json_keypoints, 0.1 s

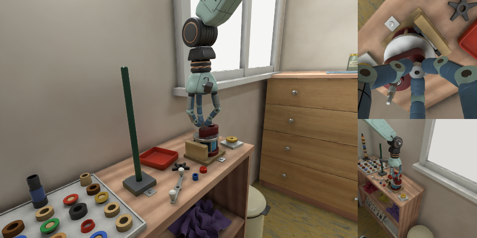R 437 -192 122, -1 0 -100, 100 -7 -1, 13, tips 0 -15 146, 12 7 146, -12 8 146. Base. Camera 302 323 289, 37 -89 -28, -93 -37 -5
{"arm": {"points": [438.1, -191.9, 242.2, 420.0, -191.0, 122.4, 453.1, -193.2, 122.0], "thumb": [0.0, -14.7, 146.0], "index": [12.5, 7.1, 146.3], "middle": [-12.4, 7.8, 146.2]}, "base": [0.0, 0.0, 0.000]}

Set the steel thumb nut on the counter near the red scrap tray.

{"arm": {"points": [437.8, -191.9, 244.7, 426.1, -191.4, 124.9, 446.5, -192.8, 124.6], "thumb": [0.0, -3.3, 140.2], "index": [-2.8, -2.3, 137.1], "middle": [3.5, -0.4, 137.3]}, "base": [0.1, -0.1, 0.000]}
